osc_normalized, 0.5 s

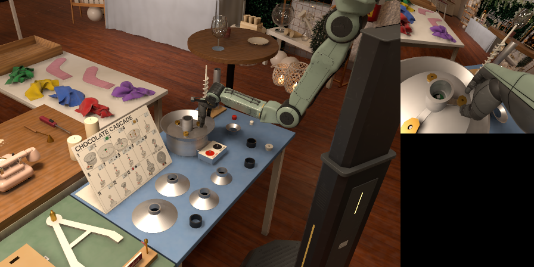R 610 244 122, 6 16 -99, 92 -40 -1, 20, tips 14 27 149, 20 80 150, 8 52 89, -13 48 80. Base. Camera -770 996 1113, 73 -40 -56, -46 -89 3

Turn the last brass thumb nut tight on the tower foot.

[-0.005, 0.163, -0.001, 0.000, 0.000, 0.000, 0.76, 0.019, 0.017, -0.004, 0.000, 0.000, 0.000, 0.000, 0.000, 0.000, 0.000, 0.000, 0.000, 0.000, 0.000, 0.000]
